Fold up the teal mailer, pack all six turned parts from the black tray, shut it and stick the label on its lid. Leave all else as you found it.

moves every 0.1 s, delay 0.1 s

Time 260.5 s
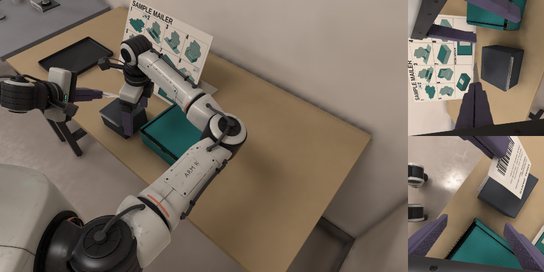C551 R450668398480598505523500597112e514620341 L422650405522564573482577438000e334593363

L498502496e511500502
L498501500
hold
hold
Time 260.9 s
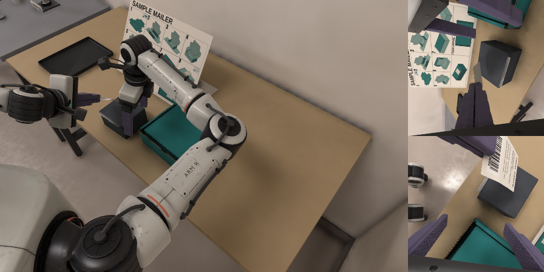C551 R449668398480598505523500597112e513620342 L422651404518564575485577438000e337593363

hold
L501500501
L501500501499500500500
hold
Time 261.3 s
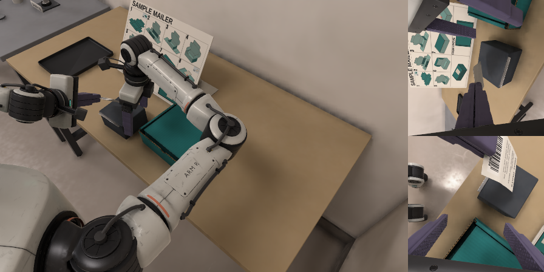C551 R450668398480598505523500597112e514620341 L422651404517564575485577438000e337593363

hold
B501500499
B501500492
L500501501 B503500479
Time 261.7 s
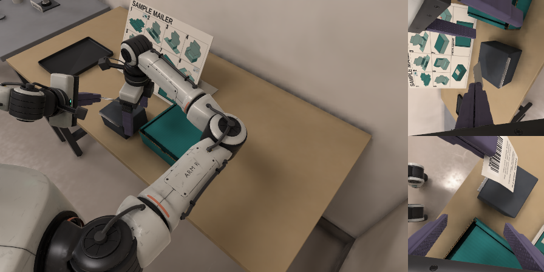C551 R451668398480598505524500597112e514620341 L423651405518564574485576437000e338593364

R501500500 L501500500 B505500465
R502500500 B506500452
L501500500 B507499441
L501500499 B508499434
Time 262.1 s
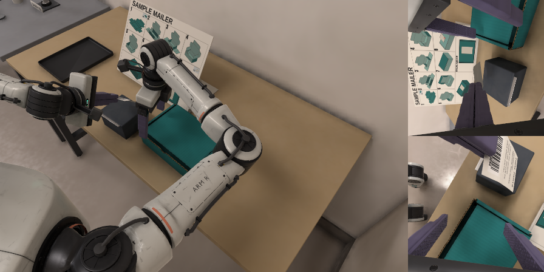C551 R468668393481598508537500593112e523620328 L442651404528564571476576440000e352593376

B509500430
B509500429
R500500500 L500500500 B509499431
B508499437
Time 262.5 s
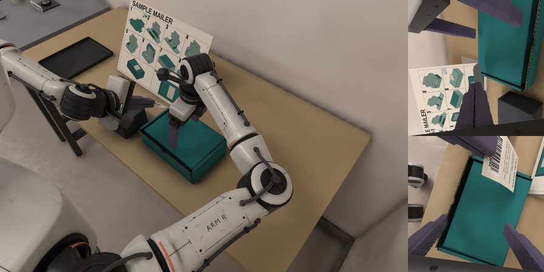C551 R494668381483598512556500583112e534620305 L471651397543564563464576447000e377593389

B507500446
R499500500 B505500458
B504500471
R499500500 L499500501 B502500485
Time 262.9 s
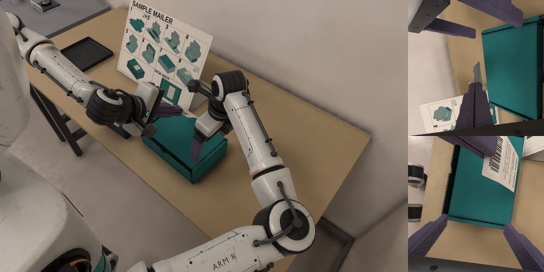C551 R508668371485598514566500575112e537620292 L486651390550565557457576452000e391593394

R499500501
hold
hold
L500500500
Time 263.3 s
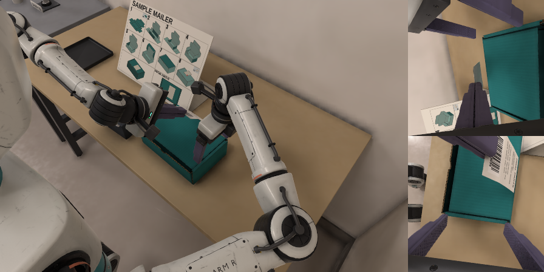C551 R509668370485598514567500574112e537620290 L488651390551564557457576452000e394593395

hold
hold
R502517500 L502511497
R504533499 L503520495
R503533499 L502520496
